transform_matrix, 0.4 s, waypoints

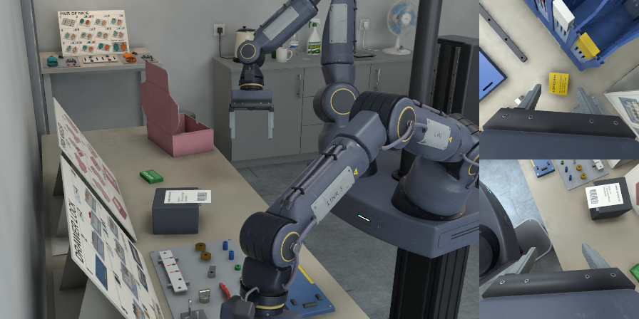R 277 -292 181, 23 40 -89, 87 -50 0, 90. L 696 386 55, 21 14 -97, 55 -84 0, 70. Base. Camera 1049 934 659, -48 -80 -35, -86 51 1
right matrix: 0.446 0.865 0.228 0.277 0.769 -0.501 0.396 -0.292 0.457 -0.001 -0.889 0.181; gripper: 0.090
left matrix: 0.807 0.550 0.215 0.696 0.531 -0.835 0.143 0.386 0.258 -0.002 -0.966 0.055; gripper: 0.070
base: 0.000 0.000 0.000

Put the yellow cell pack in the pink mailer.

right matrix: 0.447 0.865 0.228 0.277 0.769 -0.501 0.396 -0.292 0.457 -0.001 -0.890 0.181
left matrix: 0.807 0.550 0.214 0.695 0.531 -0.835 0.143 0.386 0.258 -0.002 -0.966 0.019; gripper: 0.063
